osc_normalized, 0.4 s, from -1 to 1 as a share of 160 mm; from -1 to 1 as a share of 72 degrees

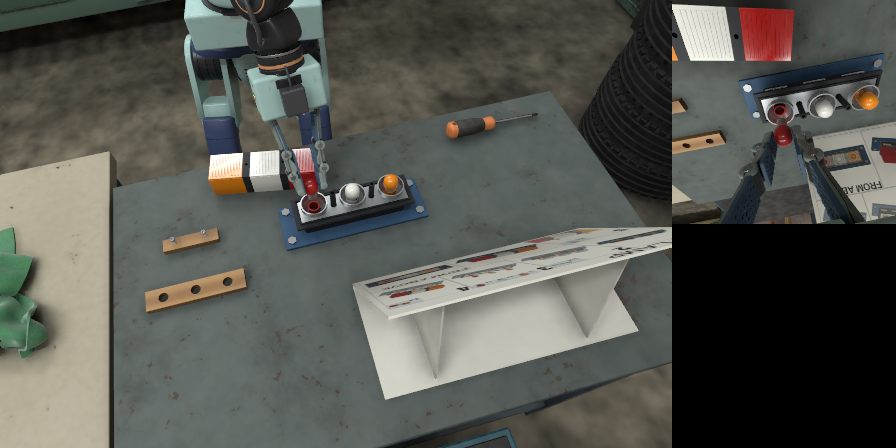R 476 108 135, 39 10 -92, -23 97 0, 24. Camera 908 128 720, -50 2 -86, 10 99 -4

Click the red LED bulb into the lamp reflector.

[-0.003, -0.006, -0.149, -0.005, -0.004, 0.000, 1.00]
